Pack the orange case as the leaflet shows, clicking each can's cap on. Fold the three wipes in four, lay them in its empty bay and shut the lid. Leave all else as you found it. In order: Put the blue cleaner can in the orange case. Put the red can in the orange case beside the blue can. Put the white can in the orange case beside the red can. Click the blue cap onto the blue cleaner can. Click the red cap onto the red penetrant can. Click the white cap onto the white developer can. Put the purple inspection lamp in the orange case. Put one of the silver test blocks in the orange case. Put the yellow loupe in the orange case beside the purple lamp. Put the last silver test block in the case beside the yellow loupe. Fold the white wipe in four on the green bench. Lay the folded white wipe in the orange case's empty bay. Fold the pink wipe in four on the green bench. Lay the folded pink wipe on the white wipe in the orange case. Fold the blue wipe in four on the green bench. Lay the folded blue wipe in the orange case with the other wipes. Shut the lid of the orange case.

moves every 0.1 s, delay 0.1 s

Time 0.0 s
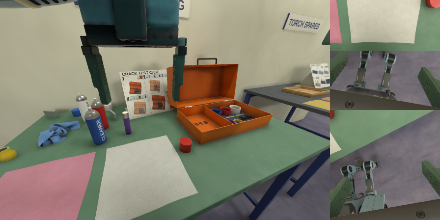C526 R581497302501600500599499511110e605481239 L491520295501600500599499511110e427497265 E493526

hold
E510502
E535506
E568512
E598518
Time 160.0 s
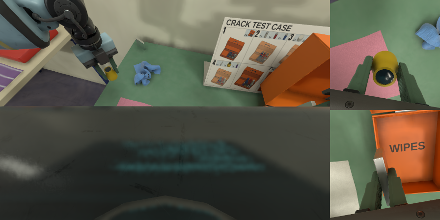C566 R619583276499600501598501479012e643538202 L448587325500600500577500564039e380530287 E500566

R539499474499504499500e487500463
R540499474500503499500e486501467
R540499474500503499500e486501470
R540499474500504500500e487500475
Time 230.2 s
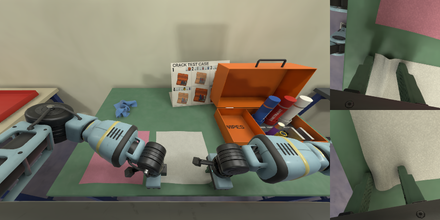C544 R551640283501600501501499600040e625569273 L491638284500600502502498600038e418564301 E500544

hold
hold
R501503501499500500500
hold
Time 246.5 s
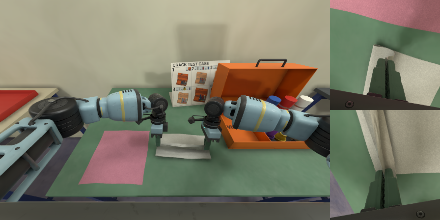C544 R553629313499593464507536593002e612563287 L493627317499593464506536593003e425561303 E500544

R501511514495499500500 L501511515496500500500
R501511514496500500500e486503508 L501512515495500501500
R501511514496500500500 L501511515496500501500
R501509513497500500500 L501510513497500500500
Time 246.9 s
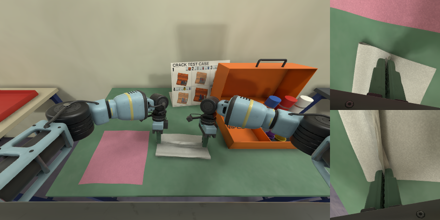C544 R554635319499590456506544590002e604566291 L494633325499590456506544590003e435566303 E500544

R501508509497500500500 L500508510497500500500
R501505506 L500505506
hold
R500500501500500499500
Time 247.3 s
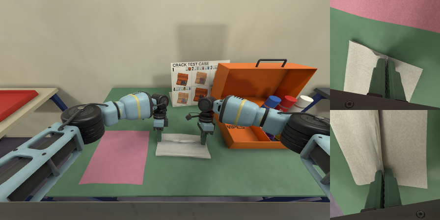C544 R554638323499588453506547588002e601568292 L494635328499588453506547588003e440567302 E500544

R500500500
hold
R501500500500500500514 L500501501500500500513
L500500500
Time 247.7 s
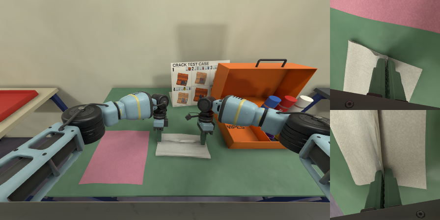C544 R554638323500588453507547588004e600568293 L494636328499588453506547588004e440567302 E500544

R500499500500500500510 L500499500500500500510
R500500500 L500499500
hold
R500500500
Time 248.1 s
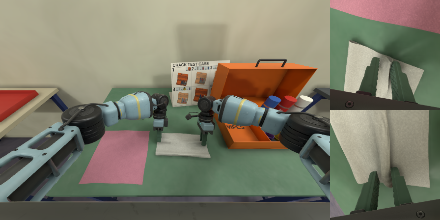C544 R554637323500588453507547588020e601567293 L494635328499588453506547588020e440567303 E500544

hold
hold
R500499503 L500498503500500500503
R500498505500500500505 L500497505500500500506
R499496508 L501496508
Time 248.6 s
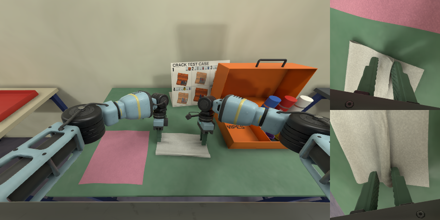C544 R554637324500588453507547588020e600567293 L494635329499588453506547588026e440567303 E500544

R499494511500500500504 L501495511500500500503
R499494512 L500494512
R500493511501500500505 L500493511501501500506
R501489510503500500500 L500489510503500500500
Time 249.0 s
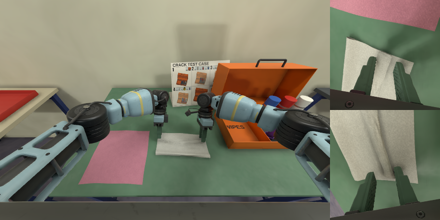C544 R554634329499588453507547588034e597566295 L494632334499589454506546588035e445566302 E500544

R500484510507500500506 L500484510506500500506
R500480509510500500500 L500480510509500500500
R500476509511500500507 L501477509511500500506
R501475509511500500500e513481496 L500475508512500500500
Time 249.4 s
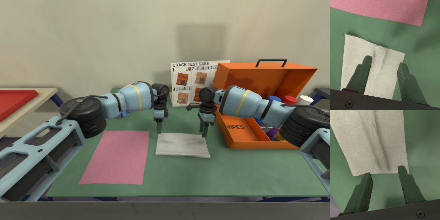C544 R554626333500594465507535594047e601561294 L494624338499594465506535593047e440559304 E500544

R500476508511500501503 L500476508512500499504
R500480507509500500500 L500480508509500499500
R500486505507500500500 L500487505506500500500
R500492503 L500493503
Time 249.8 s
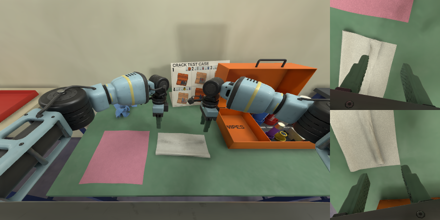C544 R554617336500598478507522597050e605555293 L494616341500598478507522597051e435553305 E500544

L500497501501500500500
hold
hold
R499504496502500500495 L501504496502500500495
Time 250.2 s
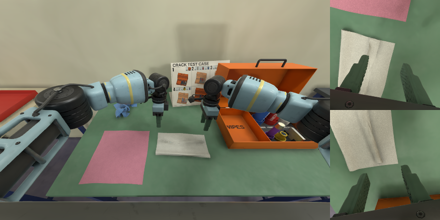C544 R554616336499598479506521598050e605555292 L494615341500598479507521598051e434552305 E500544

R498509491503499500486 L502509490503500500486
R497514485505499500500 L503513483505499500500
R496517482507499500491 L504516480507498500491
R496518481507498501500 L504518478507498500500e487501499
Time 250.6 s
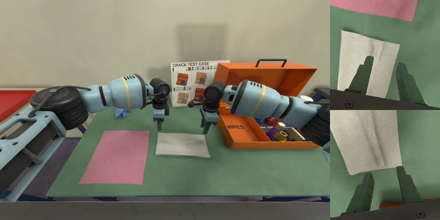C544 R553622331500599487505513599027e610557289 L495620335500599487505513599028e429553304 E500544

R495518481507498501491 L504518477507498500491
R495518481507498500500 L504518478507498500500
R496519482507499500497e509505492 L504518479506499500497
R496521485506499501500 L503520482505499500500
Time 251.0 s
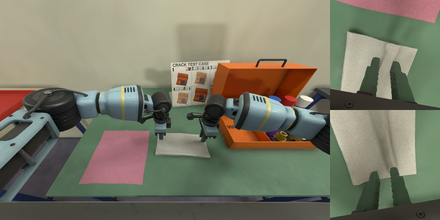C544 R551630323501600497502503600015e614560286 L497628326500600497503503600016e426555304 E500544

R497521489 L502522486504499500500
R498520493 L502521491
R499515497 L501516496
R500508499501500500500 L500509499
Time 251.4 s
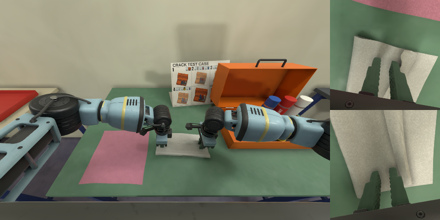C544 R550638319500600500502500600015e614564284 L498636321500600501502499600016e426559303 E500544

hold
hold
hold
hold
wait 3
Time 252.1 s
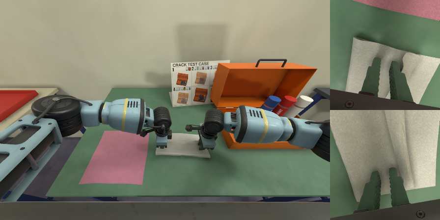C544 R550639319500600501502499600015e615565284 L498637321500600501502499600016e426559303 E500544

R500500501
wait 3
R500501500 L500501500
R500503500 L500503500
R500503500 L500504500
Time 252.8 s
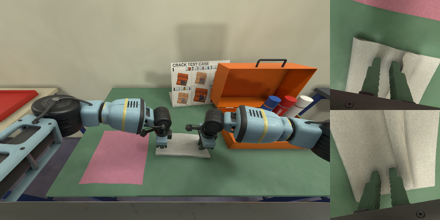C544 R550639319500600501502499600015e614565284 L498637321500600501502499600016e426560303 E500544

R500503500 L500503500
hold
hold
R500502501500500500506 L500502501500500500505
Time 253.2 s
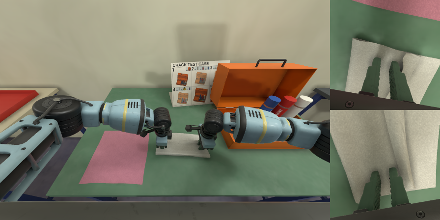C544 R550640320500600501502499600015e614565284 L498638322500600501502499600016e426560304 E500544

R500502503500500500511 L500502503500500500511
R500502503 L500502504
R501502503500500500506 L500502503500500500506
R501502504 L500502504
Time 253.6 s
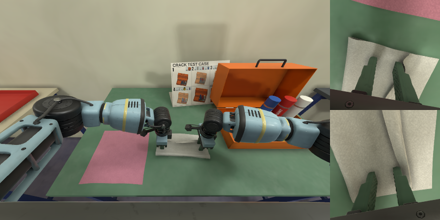C544 R550640321500600501502499600032e614565285 L498638323500600501502499600032e426560304 E500544

R501502504500500500506 L500502504500500500506
R500502504 L500502504
R500502504500500500506 L500501504500500500506
R500502504 L500501504
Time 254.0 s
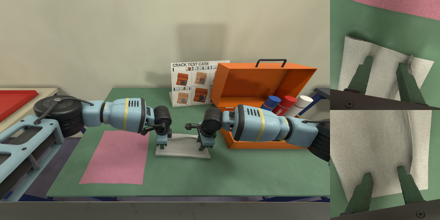C544 R550640322500600500502500600044e613565285 L498638324500600500502500600044e427560304 E500544

R501502504501500500505 L500501504500500500506
R501501504 L500501504
R500502504 L500501503
R500502503 L500501502
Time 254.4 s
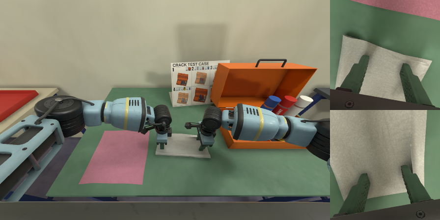C544 R550640323500600500501500600050e613565285 L498638325500600500502500600050e427560304 E500544

hold
hold
R501502502500500500506 L500501502500500500506
R500502503500500500512 L500501504500500500513
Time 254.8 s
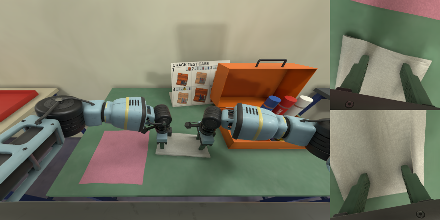C544 R550640324500600501501499600050e613565286 L498638326500600500502500600050e427560304 E500544

R500502504 L500501504
R500502504500500500507 L500501504500500500506
R500502504 L500501504
R500501504501500500506 L500501504500500500507
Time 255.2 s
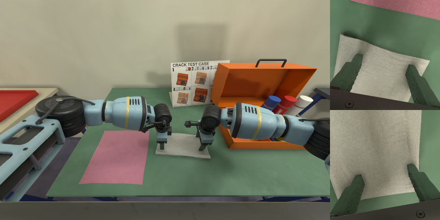C544 R550640325500600500501500600069e612565286 L498638327500600500502500600069e428560304 E500544

R501501504 L500501504
R501502504 L500501503
L500501502
hold
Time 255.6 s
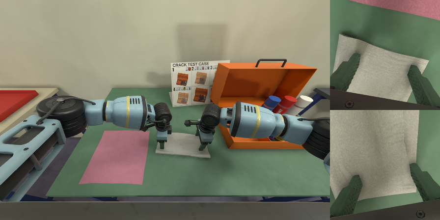C544 R550640327500600500501500600075e611565287 L498638329500600500502500600075e428560304 E500544

hold
R501492500 L500494501
R500482500500501500497 L499487500
R498475500500504501497e503486501 L496479500
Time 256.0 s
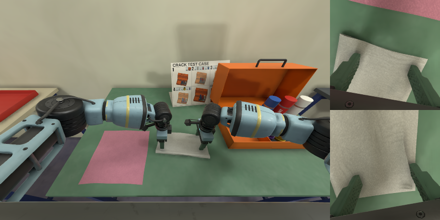C544 R550636327500600500502500600073e612563286 L498635329500600500502500600076e427559304 E500544

R497476498500507501497 L491477499500499500497
R494481498500511500500 L485479497
R492488498499514500496 L480483496
R491492498499515500500 L475487496
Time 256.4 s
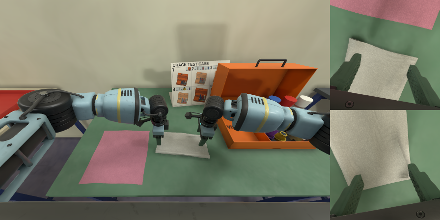C544 R548628326500600500517500598066e612560287 L492626328500600500501500600073e420553303 E500544

R491493498500516500497 L471489496500500500496
R490493497500516500500 L470491495
R490493497500516500497 L470491495
R491494498499516501500 L470491495e473490490
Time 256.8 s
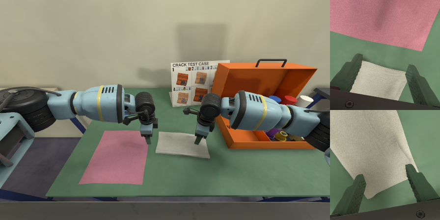C544 R544624325500600501540499591060e610560289 L479621326500600501501499600069e408550300 E500544

R492495498499516501500 L470491495499500500496
R492496498500516500500 L471490495
R491498498500516500500e493498504 L471490495
R491500499500516500500 L470491495500500500500
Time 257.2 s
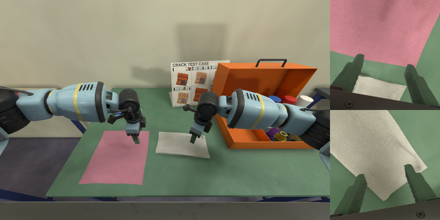C544 R540623324500600500561500579060e607560291 L466617324500600500501500600065e396547294 E500544

R492500500500516500496 L470491495500500500496
R492501499499515501500 L470492495
R492500499499515501500 L470492495
R492500499500516500500 L470496493
